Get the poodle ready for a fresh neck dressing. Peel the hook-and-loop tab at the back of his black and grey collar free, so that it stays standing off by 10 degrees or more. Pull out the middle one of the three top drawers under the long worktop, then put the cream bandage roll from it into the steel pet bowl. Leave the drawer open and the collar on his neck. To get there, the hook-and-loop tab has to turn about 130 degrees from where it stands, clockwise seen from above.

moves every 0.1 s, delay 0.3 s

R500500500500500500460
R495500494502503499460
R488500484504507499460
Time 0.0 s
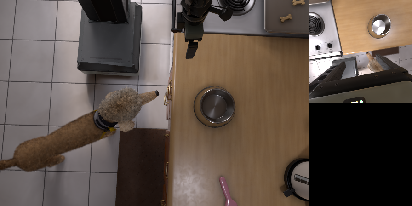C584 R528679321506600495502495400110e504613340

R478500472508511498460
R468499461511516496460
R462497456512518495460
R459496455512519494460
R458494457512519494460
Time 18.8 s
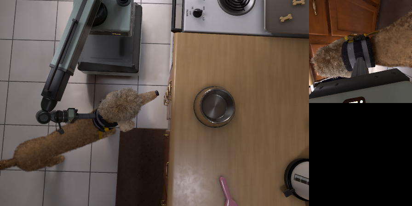C584 R413821262584554503449582473000e365785283

R499499500500500499500
R499498500
hold
R499499500
hold
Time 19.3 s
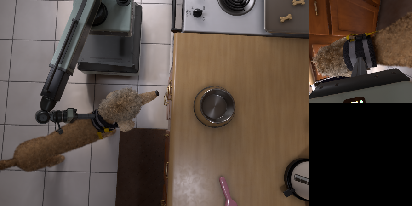C584 R413820262585553503450582473000e365785283

R499499500
R499499500
R499499500
R499499500500500499500
R498498500
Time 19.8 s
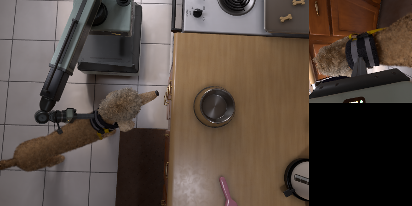C584 R412820262585552503450582473000e364785283

hold
R498499500
R498499500
R497498500500500499500
R495496500500500498500
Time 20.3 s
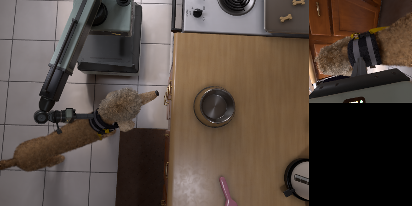C584 R411819262586552503451583473000e363785283

R492494500499501497500
R489492500498502496500
R487491500498503495500
R487490499498503495500
R489492499499502496500
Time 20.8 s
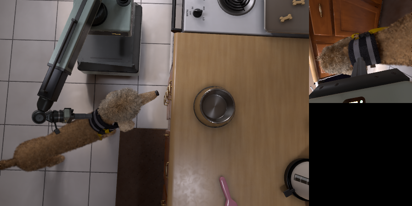C584 R409818262587549502453584473000e359785284

R494495499
R497498500
hold
hold
hold
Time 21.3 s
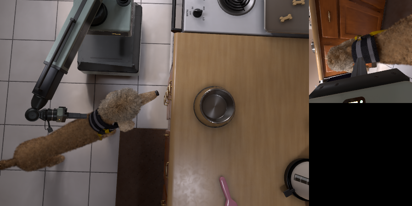C584 R403814262590543498458586472000e354785286

R500496500e500497501
R500490500e500491501
R500484500e500484501
R500478500e500480501
R500473500e499478501
R500470500e498477501
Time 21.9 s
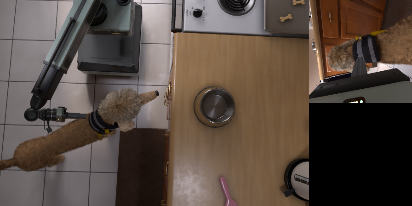C584 R403811262590543498458586472000e354781286

R500471500e499477501
R501474500e500477501
R501474500e500477501
R500475500e500477501
R500474500e499477501
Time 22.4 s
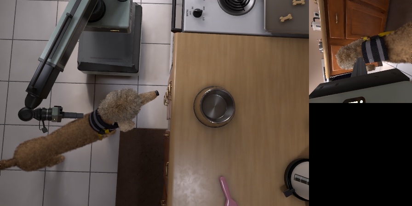C584 R403798262591542498459587472000e353769286

R500475500e500477501
R500474500e500477501
R500474500e499477501
R500474500e500477501
R500478500e501477501
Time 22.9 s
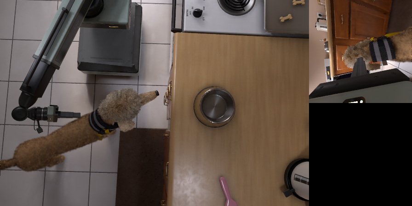C584 R403786262591542498459587472000e353756286

R500483500e502480501
R500491500
hold
hold
hold
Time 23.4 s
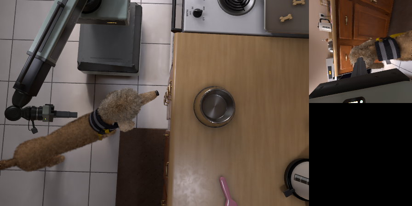C584 R403775262590543498458586472000e354746286

R500499500
hold
R505501497496498501500
R513503491490494502500
R524505483482489503500
R534508476475485504528
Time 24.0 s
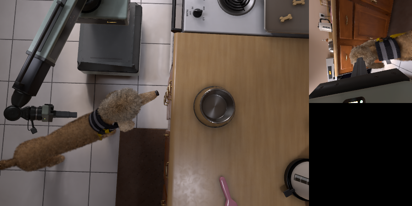C584 R404775261590544498458586470000e354746285

R540510472472482505500
R542511471471481505500
R544512470470481505500
R545511471470482505500
R545510471470482505500
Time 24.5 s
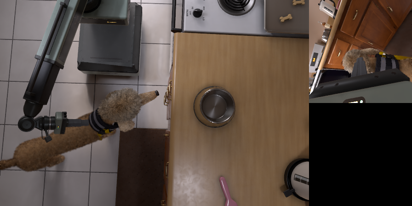C584 R422780249586550503467560427008e371746271

R545510470470482504500
R545508470470481503500
R545506470470481503500
R545503470470482502500
R545501470469482501500
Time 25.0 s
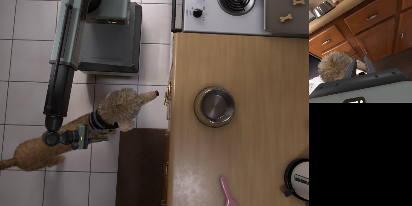C584 R445785233581558502495510401028e394746257

R544500470469482500500
R544498470469481499500
R543496470470482499500
R543494471470482499500
R543492472469482498500
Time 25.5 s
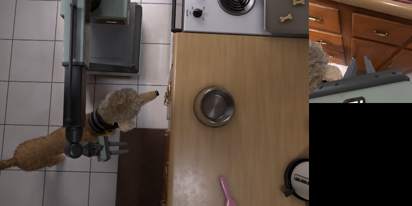C584 R469786217580560497529457414028e415746245

R543491471469483498500
R544491471469483498500
R545490473469483499500
R541492477472486500500
R533496483479490501500
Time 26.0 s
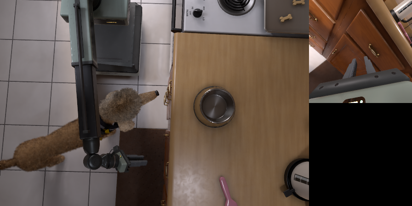C584 R492783202583555492548421463028e434746233

R521498490488494501500
R509499496
R501499499499500500500
R499499500
hold
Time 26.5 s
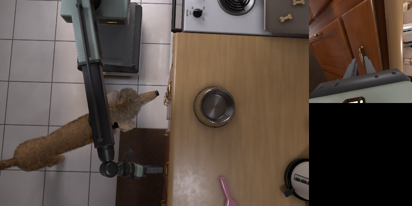C584 R507781194584552489553415498028e446746226

hold
R510503497500500502500
R519507494500500504500
R520509495501500505500
R514508498501500504500
R508506499500500504500
R505504499
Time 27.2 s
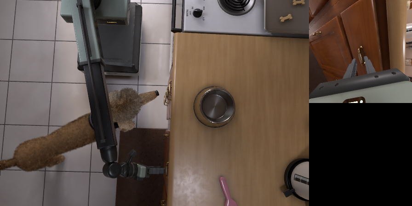C584 R512783193583555489555417498028e453746225

hold
R501500500
hold
hold
hold
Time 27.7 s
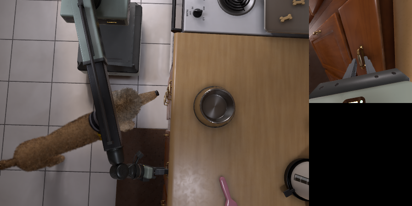C584 R515785192580559489559419498028e456746224

hold
R501501500500500501500
R502502500
R503502500500500501500
R503502500500500501500
R503502500500500502500
R502502500
R502501499
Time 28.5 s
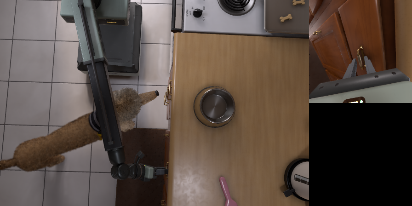C584 R516786192579560489560420498028e458746224

R503502499501500501500
R500500500500500500500
R500501500
hold
R500500500
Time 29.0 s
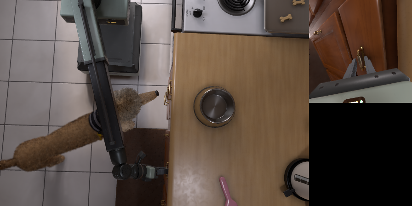C584 R517787192578561490561421497028e459746224

hold
hold
R501501499500500501472
R502501499
R502501500501500500500
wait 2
R501500500
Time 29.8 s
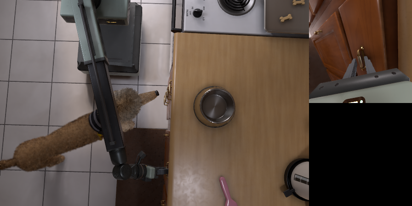C584 R517787192578561490561421497028e459746223

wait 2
R499500500
R495500500
R489500500
R481500500
R471500501
R462500501
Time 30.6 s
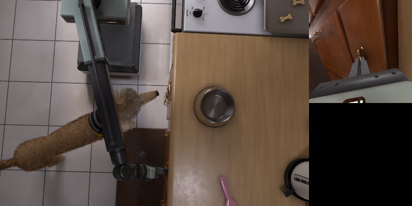C584 R517787192578561490561421498007e458746223

R459500501
R460500501
R457500501
R454500501
R451500501
